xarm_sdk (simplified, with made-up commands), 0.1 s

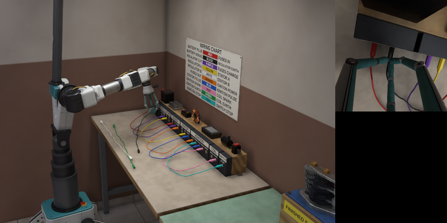R 694 130 54, 20 -12 -97, -36 -93 4, 1, tips 0 -13 197, 2 0 200, -5 2 201. Base. Camera -429 -2183 997, 44 83 -34, 88 -47 0
arm.set_servo_cartesian([694.1, 130.4, 53.9, 177.4, -13.2, -20.8])
arm.set_gripper_position(4)
arm.move_thumb(0.0, -13.1, 197.0)
arm.move_index(1.7, 0.1, 199.8)
arm.move_middle(-5.2, 2.3, 200.6)
base.move(0.0, 0.0, 0.0)

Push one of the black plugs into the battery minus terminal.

arm.set_servo_cartesian([693.5, 131.6, 53.7, 177.6, -13.6, -21.3])
arm.set_gripper_position(93)
arm.move_thumb(0.0, -1.8, 193.7)
arm.move_index(-20.3, -11.5, 188.6)
arm.move_middle(20.0, -11.5, 188.4)
base.move(0.3, -0.2, 0.0)
